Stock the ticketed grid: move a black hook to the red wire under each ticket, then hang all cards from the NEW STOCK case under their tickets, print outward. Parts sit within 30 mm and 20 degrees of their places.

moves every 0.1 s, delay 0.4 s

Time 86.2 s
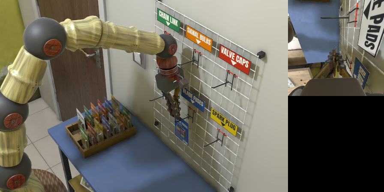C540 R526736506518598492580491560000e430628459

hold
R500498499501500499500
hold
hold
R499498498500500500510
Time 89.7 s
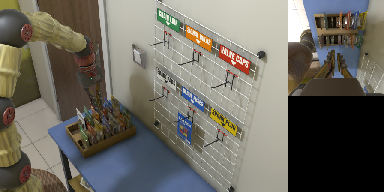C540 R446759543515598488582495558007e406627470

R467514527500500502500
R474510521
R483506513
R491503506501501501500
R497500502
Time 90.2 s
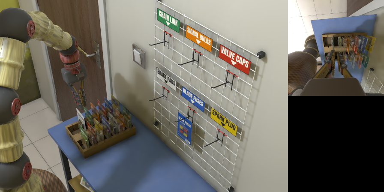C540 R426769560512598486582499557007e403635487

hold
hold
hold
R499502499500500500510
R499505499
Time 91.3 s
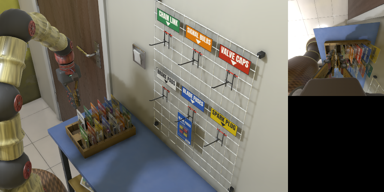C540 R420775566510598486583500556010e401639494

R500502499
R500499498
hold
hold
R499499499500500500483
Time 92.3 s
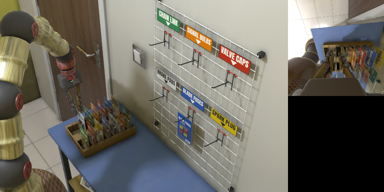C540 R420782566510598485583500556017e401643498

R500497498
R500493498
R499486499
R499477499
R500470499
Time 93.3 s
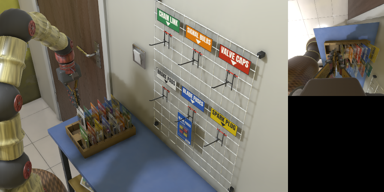C540 R420772566510598486583500556001e401639494

R517460485
R528470478499499500500
R535479474
R539487471500499500500
R540490469
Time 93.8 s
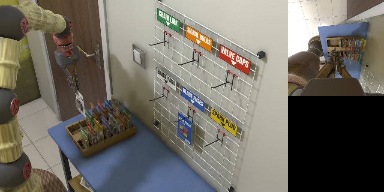C540 R424747562510599486583500556000e400629480

R541491468500499499500
R541491468499498499500
R541492469499498499500
R541492469
R541492469500499499500
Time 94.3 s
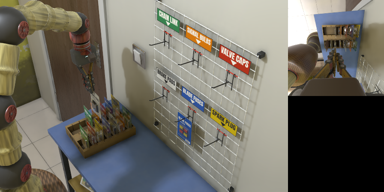C540 R445740547509599486582500558000e405625468

R541491469
R540491472499499499500
R539492476499498499500
R537494485
R535495495
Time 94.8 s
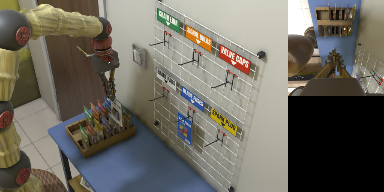C540 R466736532509599487580501560000e408623461

R532496505
R528497510
R520498510
R511498507
R504498502
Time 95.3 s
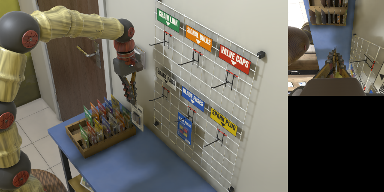C540 R488733525509599486579501561000e416625462

R500498499
hold
hold
hold
R501497500500501499500
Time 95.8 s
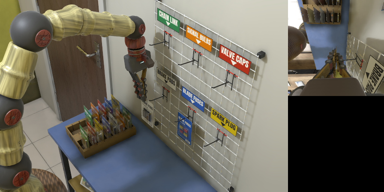C540 R494733529510598486579501561000e421627466

R502496502
R503496502
R503498502
R504499501
R503500501
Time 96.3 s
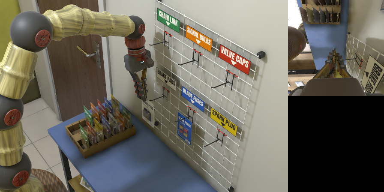C540 R495733530511598486580500560000e421627466

R503501501
R503501502
R503500502
R503500501
R503500501
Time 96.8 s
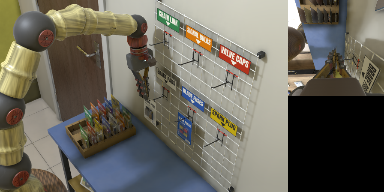C540 R497734531511598486580500560000e423628468

R503500501
R503499502
R504499502
R504498502501500499500
R504499501502500498500
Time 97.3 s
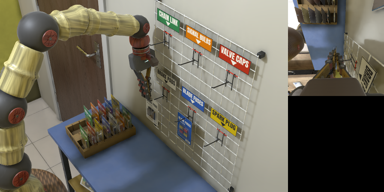C540 R499735533511598486580500560000e424629470

R503499501503500497500
R503499502503500496500
R504498502503500496500
R504499502503500496500
R504499502503500496500
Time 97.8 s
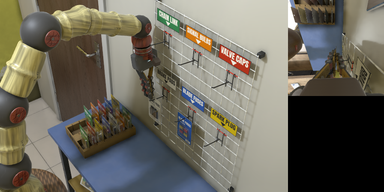C540 R502735535513598488580497560000e425630470

R503499502503500496500
R503499502503500495500
R504498502503500495500
R502498500
hold
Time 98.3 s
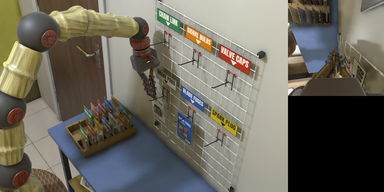C540 R504736536520598493579488560000e424629469

hold
hold
R499498499501500500510
hold
R499495498
R500489498
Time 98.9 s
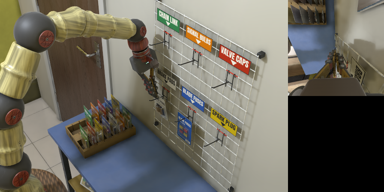C540 R505736537524597496579483559000e422628468

R499484498500500500505
R496483496500500500505
R490486491
R481493484
R471498477
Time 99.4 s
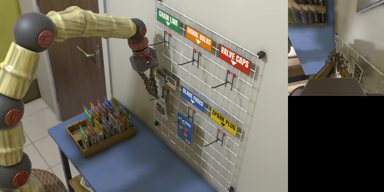C540 R505734538524597497579482559007e421628466

R462499472
R458503474
R458510483499500501500
R461519498498501502500
R464528512498501503500
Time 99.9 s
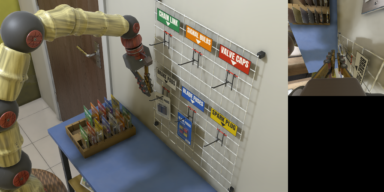C540 R496730530525597497578482559006e411623456

R465534520497501505500
R465534522497502505500
R464534521498502505500
R464534521498501505500
R464533522498501505500
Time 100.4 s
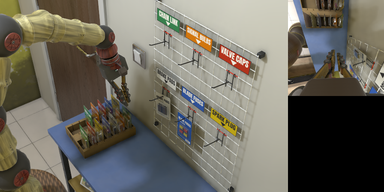C540 R474740528523597494579485559006e407623457

R465534523498502504500
R467532522498501504500
R470529519499501504500
R477522514
R485513509
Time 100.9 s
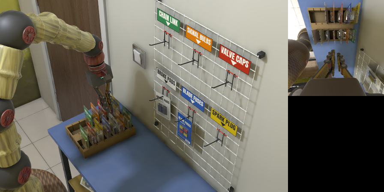C540 R455759541514598488582495557006e409630474

R492505505501500501500
hold
hold
hold
hold
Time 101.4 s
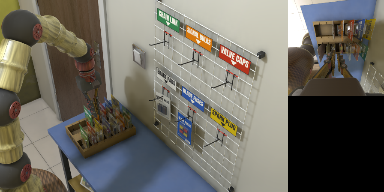C540 R443772550511598486583499556006e409635484

R498503498500500500510
R498508497
R498513497
R498514497
R499514498500499501500
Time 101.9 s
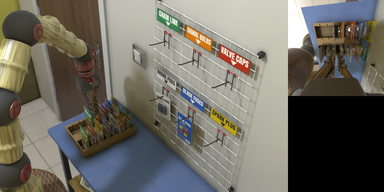C540 R442773550510598486583500556006e409635484

R500511499
R500506499500500500500
hold
hold
hold
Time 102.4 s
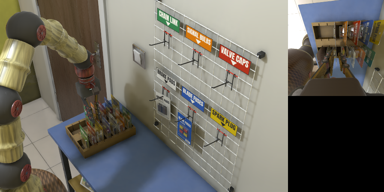C540 R442781549509599485582501557016e410639488

R500498498500500500483
hold
hold
hold
hold
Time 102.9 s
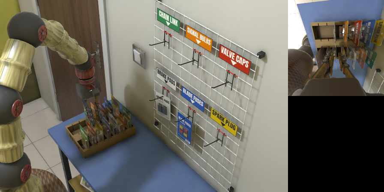C540 R442782549509598485583501556016e410639488

hold
hold
hold
hold
hold
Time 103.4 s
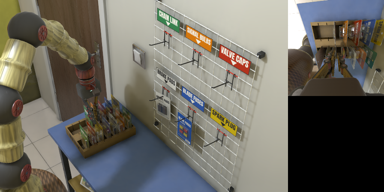C540 R442782549509598485583501556001e411639488

R499497499
R499492499
R499486499
R500476498
R500468498
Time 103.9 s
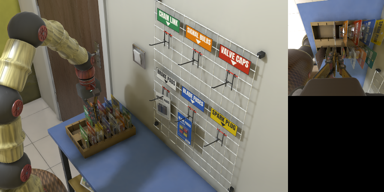C540 R442781549509598485583500556000e410639488

R499462499
R499458498
R502453497
R505450494
R512455486
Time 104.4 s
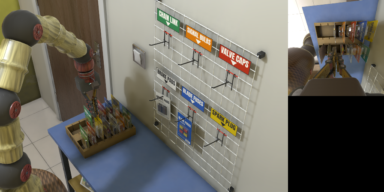C540 R442768549509599486583500556000e408633481

R520465477
R529477468
R535485463
R537491460500499499500
R537493459
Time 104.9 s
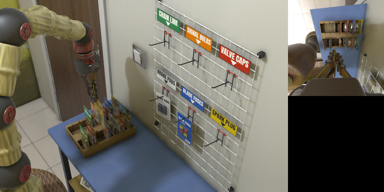C540 R446747545509599486583500556000e406627471

R537494459499499499500
R538494460
R538494459499499499500
R538494459
R538493459
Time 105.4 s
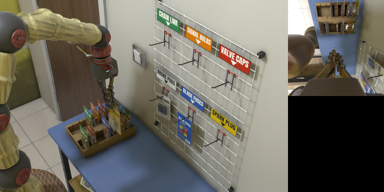C540 R467740523509599486582500557000e407623456

R538493459499499499500
R538494459
R538494460499499499500
R538494460
R538494459
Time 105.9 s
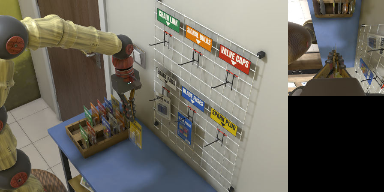C540 R486738504509599486581501558000e409622450

R538494459500499499500
R538494459
R538493461499499498500
R537494464
R536495474
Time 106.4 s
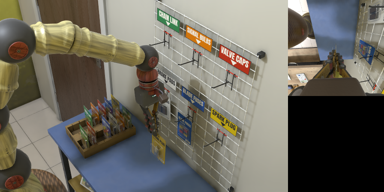C540 R506735482509599486581501559000e415622447

R535497486
R534497500
R532498509
R523498511
R512499508
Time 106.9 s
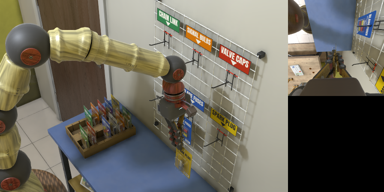C540 R528733464510599486580500560000e428625445

R504498504
hold
hold
hold
hold
